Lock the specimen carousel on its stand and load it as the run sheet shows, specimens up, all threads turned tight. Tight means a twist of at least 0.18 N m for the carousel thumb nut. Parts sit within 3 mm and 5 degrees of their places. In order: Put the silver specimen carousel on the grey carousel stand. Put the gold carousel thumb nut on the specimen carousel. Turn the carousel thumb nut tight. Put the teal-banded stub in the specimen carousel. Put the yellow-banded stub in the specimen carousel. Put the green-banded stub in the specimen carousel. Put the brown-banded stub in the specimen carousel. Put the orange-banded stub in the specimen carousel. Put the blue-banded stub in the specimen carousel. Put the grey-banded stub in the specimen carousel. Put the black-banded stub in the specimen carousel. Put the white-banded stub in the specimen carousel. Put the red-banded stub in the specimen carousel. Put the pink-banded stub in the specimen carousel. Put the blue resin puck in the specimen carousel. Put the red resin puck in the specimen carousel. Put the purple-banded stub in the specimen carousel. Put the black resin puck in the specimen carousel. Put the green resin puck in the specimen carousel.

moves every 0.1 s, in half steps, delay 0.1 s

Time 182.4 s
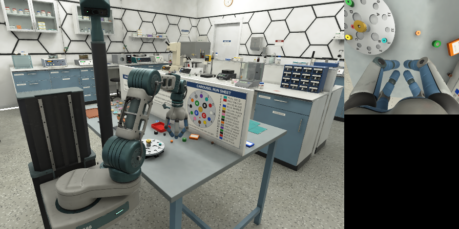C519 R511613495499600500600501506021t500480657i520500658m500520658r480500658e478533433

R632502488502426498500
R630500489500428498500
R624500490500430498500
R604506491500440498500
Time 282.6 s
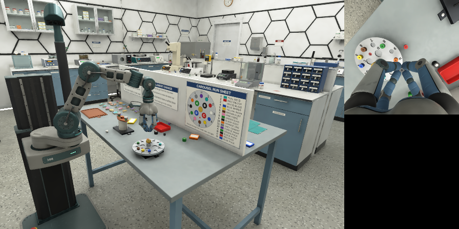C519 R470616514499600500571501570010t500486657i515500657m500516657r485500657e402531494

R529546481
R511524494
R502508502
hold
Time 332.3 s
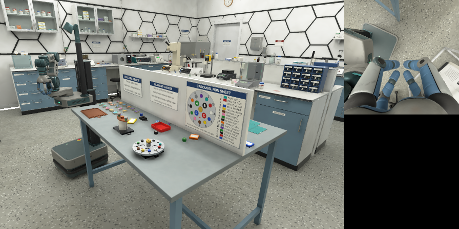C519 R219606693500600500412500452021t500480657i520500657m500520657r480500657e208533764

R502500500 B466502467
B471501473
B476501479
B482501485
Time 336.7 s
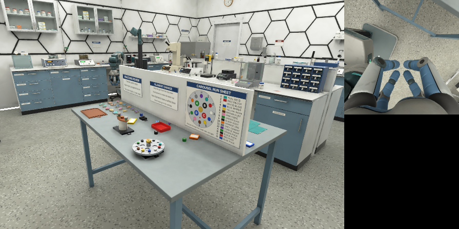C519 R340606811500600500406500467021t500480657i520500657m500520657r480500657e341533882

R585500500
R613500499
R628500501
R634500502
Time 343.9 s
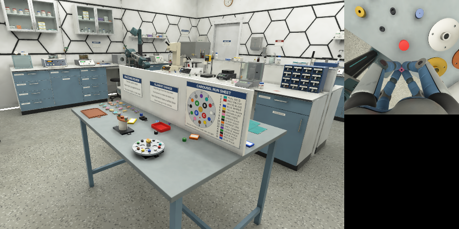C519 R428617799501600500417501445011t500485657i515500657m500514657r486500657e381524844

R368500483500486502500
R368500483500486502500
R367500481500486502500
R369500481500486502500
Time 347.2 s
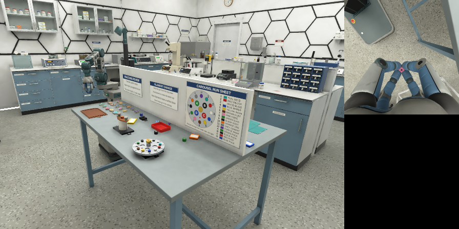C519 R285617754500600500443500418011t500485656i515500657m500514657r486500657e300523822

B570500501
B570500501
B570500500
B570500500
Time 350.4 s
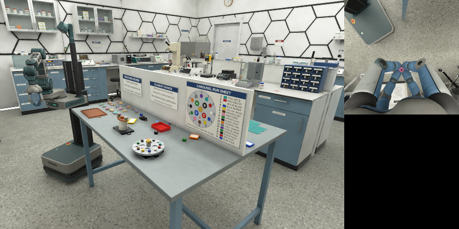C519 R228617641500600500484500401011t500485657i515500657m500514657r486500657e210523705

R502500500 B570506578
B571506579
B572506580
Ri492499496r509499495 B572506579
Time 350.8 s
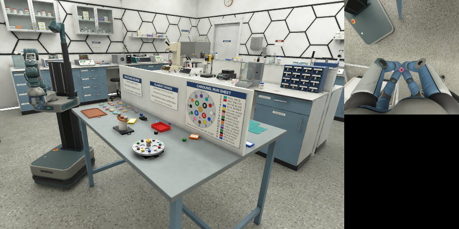C519 R250617615500600500511500401011t500485657i515500657m500514657r486500657e214523675

Ri492499496r509499495 B572506580
Ri492499496r509499495 B572506580
Ri492499496r509499496 B571506578
Ri492499496r509499496 B569506577
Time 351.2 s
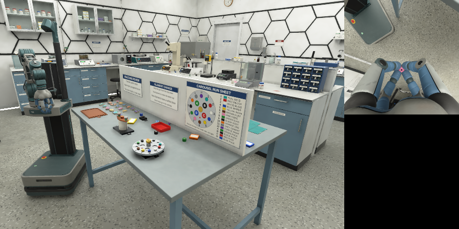C519 R275617596500600500536500407011t500485657i515500657m500514657r486500657e225523646

Ri492499496r509499496 B567505574
Ri492499496r509499495 B565505571
Ri492499496r509499495 B562505569
Ri492499496r509499495 B559505566
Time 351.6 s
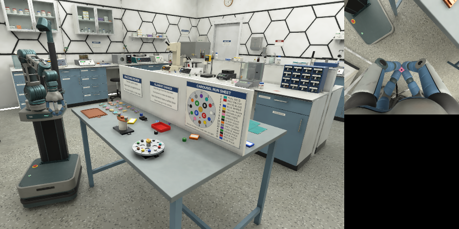C519 R301617585500600500557500418011t500485657i515500657m500514657r486500657e242523622

Ri492499496r509499496 B555504560
Ri492499496r509499496 B551503554
R498500500i492499496r509499496 B547503549
Ri492499496r509499496 B543503544
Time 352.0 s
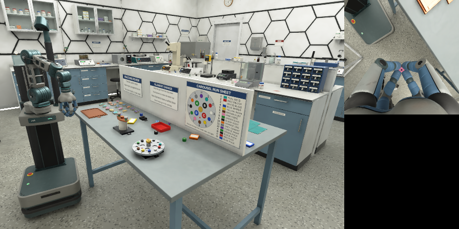C519 R322617582500600500570500429011t500485657i515500657m500514657r486500657e260523606

Ri492499496r509499495 B537502538
Ri492499496r509499495 B532502531
R498498500i492499496r509499495 B527501525
Ri492499496r509499496 B521501518
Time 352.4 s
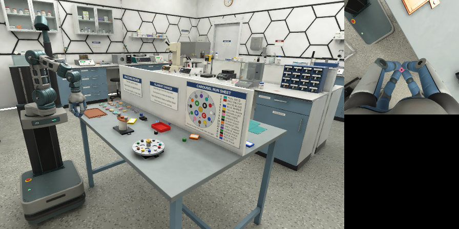C519 R339617582500600500579500439011t500485657i515500657m500514657r486500657e274523597

Ri492499496r509499496 B515501512
R498498498i492499496r509499496 B509501508
Ri492499496r509499496 B504501503
Ri492499496r509499495 B505501501
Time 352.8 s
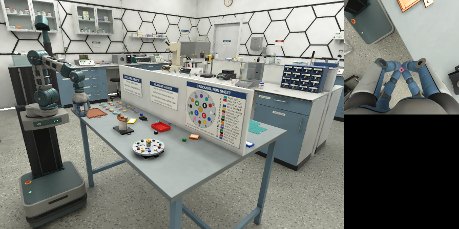C519 R346617581500600500582500443011t500485657i515500657m500514657r486500657e280523593

Ri492499496r509499495 B513501502
R502502500i492499496r509499495 B523501501
Ri492499496r509499496 B533500495
Ri492499496r509499496 B542500490
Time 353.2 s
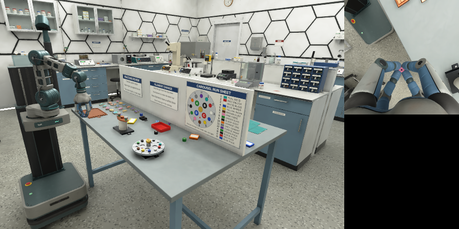C519 R351617578500600499583500444011t500485657i515500657m500514657r486500657e284523589

Ri492499496r509499496 B549499490
Ri492499496r509499496 B555499491
Ri492499496r509499495 B561499492
Ri492498496r509498495 B565498494
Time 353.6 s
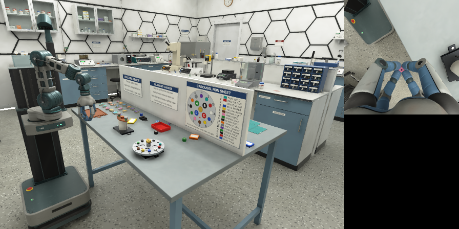C519 R363617562500600499583500444011t500485657i515500657m500514657r486500657e298523573

Ri492498496r509498495 B567498494
Ri492498496r509498496 B567498496
Ri492498496r509498496 B566498498
Ri492498496r509498496 B564498498
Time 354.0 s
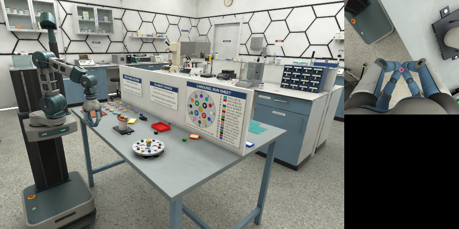C519 R381617539500600500582500443011t500485657i515500657m500514657r486500657e316523550

Ri492498496r509498496 B560498500
Ri492498496r509498495 B554498501
Ri492498496r509498495 B546499502
Ri492498496r509498495 B538499503
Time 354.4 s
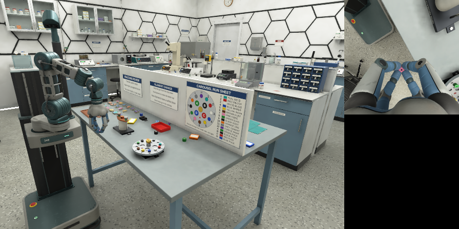C519 R400617515500600500582500442011t500485657i515500657m500514657r486500657e333523529

Ri492498496r509498496 B530499503
Ri492498496r509498496 B521499502
Ri492498496r509498496 B510499502
Ri492498496r509498496
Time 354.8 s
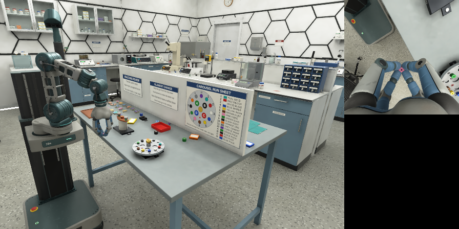C519 R407618506500600500582500442011t500485657i515500657m500514657r486500657e342523519

Ri492498496r509498496
Ri492498496r509498495
Ri492498496r509498495
Ri492498496r509498495
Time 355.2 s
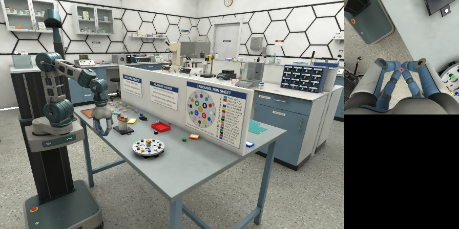C519 R407617507500600500582500443011t500485657i515500657m500514657r486500657e342523519

Ri492498496r509498496
Ri492498496r509498496
Ri492498496r509498496
Ri492498496r509498495
Ri492498496r509498495
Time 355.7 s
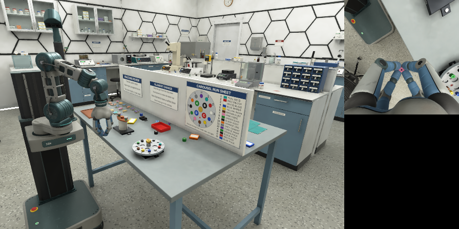C519 R407617507500600500582500443011t500485657i515500657m500514657r486500657e342523518

R502500500i492498496r509498495 B500500500
R508500497i492498496r509498496
R523500492i492498496r509498496
R554500485i492498496r509498496
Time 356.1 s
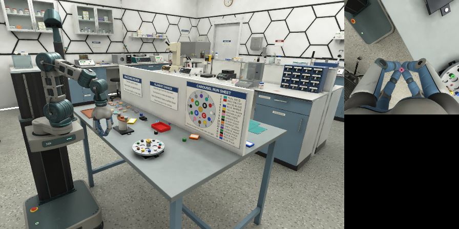C519 R408617506500600500582500443011t500485657i515500657m500514657r486500657e343523518

R586500478i492498496r509498496
R611500470i492498496r509498495
R624500463i492498496r509498495
R628502463i492498496r509498495
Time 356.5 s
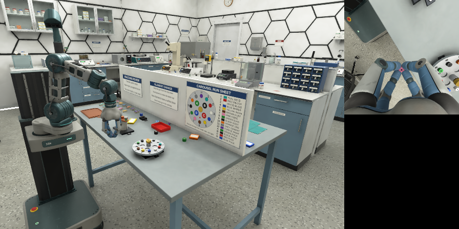C519 R424617502499600500582500443011t500485657i515500657m500514657r486500657e359525516

R622506466i492498496r509498496
R603520471i492498496r509498496
R577532477i492498496r509498496
R544534487i492498496r509498496
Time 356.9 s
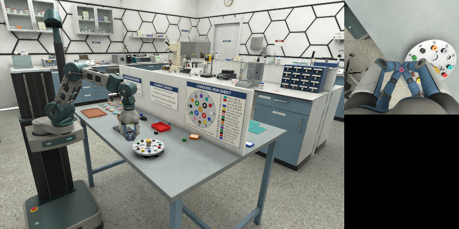C519 R446618495499600500582501443011t500485657i515500657m500514657r486500657e382536511

R519526495i492498496r509498495
R506512499i492498496r509498495
Ri492498496r509498495
Ri492498496r509498496
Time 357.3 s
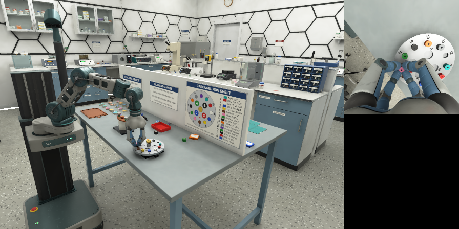C519 R455625492500600500582500443011t500485657i515500657m500514657r486500657e388540510

Ri492498496r509498496
Ri492498496r509498496
Ri492498496r509498495
Ri492498496r509498495
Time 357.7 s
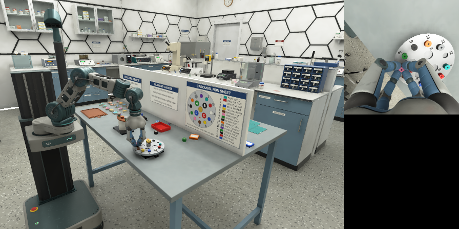C519 R455625492500600500582500443011t500485657i515500657m500514657r486500657e387540510

Ri492498496r509498495
Ri492498496r509498496
R498504500i492498496r509498496
R498506500i492498496r509498496
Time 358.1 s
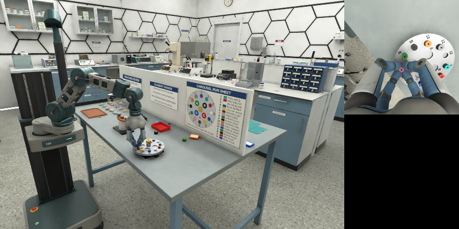C519 R455625492500600500582500443011t500485657i515500657m500514657r486500657e387540510

R500510500i492498496r509498496
R500510500i492498496r509498495
R498510500i492498496r509498495
R498508500i492498496r509498495
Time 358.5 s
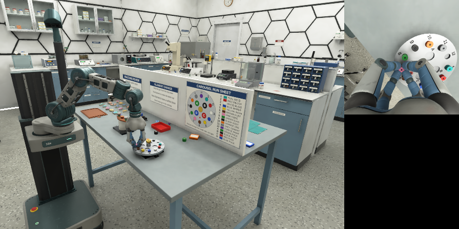C519 R455627493500600500582500443011t500485657i515500657m500514657r486500657e388541510

Ri492498496r509498496
R500500500t500504498i492498496r509498496
Ri492498496r509498496
Rt500505498i492498496r509498496
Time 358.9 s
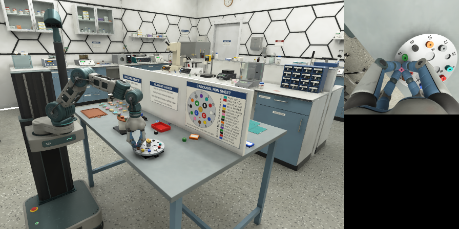C519 R455627493500600500582500443011t500485657i515500657m500514657r486500657e388541510

Ri492498496r509498496
Ri492498496r509498496
Ri492498496r509498496
Rt500503498i494499497m500495497r506499497
Rt500501499i498500499m500498499r502500499
Rt500499500i501500500m500501500r499500500
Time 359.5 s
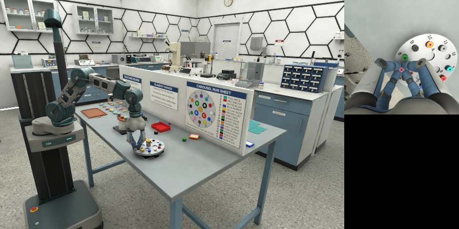C519 R455627493500600500582500443011t500485657i515500657m500515657r486500657e388541510

Rt500497500i503500500m500503500r496500500
Rt500497500i503500500m500503500
hold
hold
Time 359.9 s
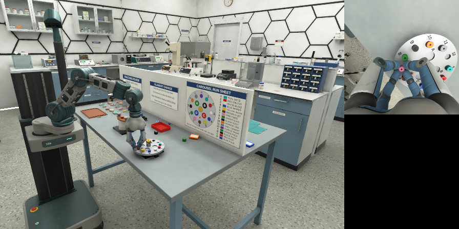C519 R455627493500600500582500443016t500482657i518500657m500517657r483500657e388541510

hold
R500494500
R500486500i501500500
R500474500m500502500r499500500
R500466500
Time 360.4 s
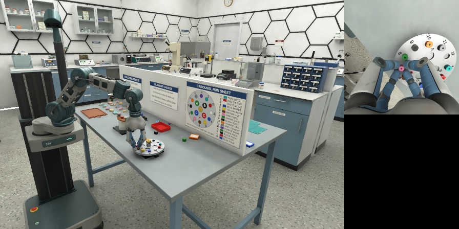C519 R455626493500600500582500443018t500481657i519500657m500518657r482500657e387540510

R500468500t500499500r499500500
R500480500
R500492500
R500498500
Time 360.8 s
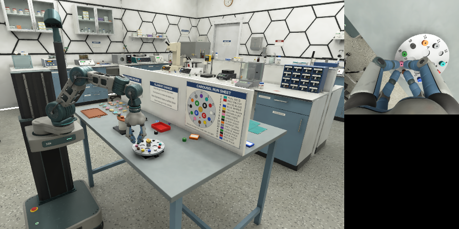C519 R455620493500600500582500443021t500480657i519500657m500520657r481500657e386539510

Rr499500500
hold
Rt500499501i502500501m500501501r499500501
Rt500489504i515500505m500511504r486500505
Rt500467507i543500508m500534507r457500507
Rt500449505i582500494m500557504r418500493
